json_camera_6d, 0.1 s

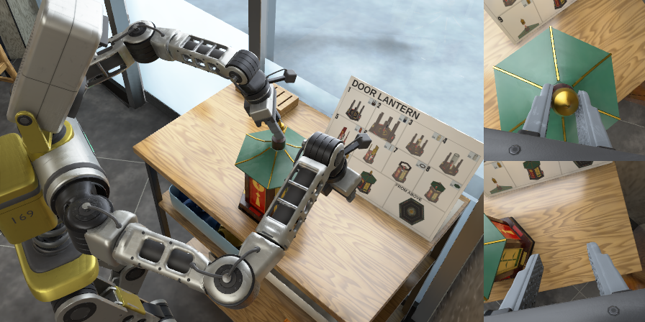R 217 63 1075, 32 39 87, 70 52 -49, 51. L 94 -79 1212, 44 63 64, -8 74 -67, 26. Base. Camera 1133, -1 -67 -74
{"right": {"position": [0.217, 0.063, 1.075], "rotation": [0.641, -0.760, 0.105, 0.699, 0.522, -0.488], "gripper": 0.051}, "left": {"position": [0.094, -0.079, 1.212], "rotation": [0.897, -0.243, -0.370, -0.076, 0.739, -0.669], "gripper": 0.026}, "base": [0.000, 0.000, 0.000]}

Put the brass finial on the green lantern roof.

{"right": {"position": [0.217, 0.063, 1.075], "rotation": [0.641, -0.760, 0.105, 0.699, 0.522, -0.488], "gripper": 0.051}, "left": {"position": [0.094, -0.074, 1.218], "rotation": [0.896, -0.243, -0.370, -0.076, 0.739, -0.670], "gripper": 0.016}, "base": [0.000, 0.000, 0.000]}
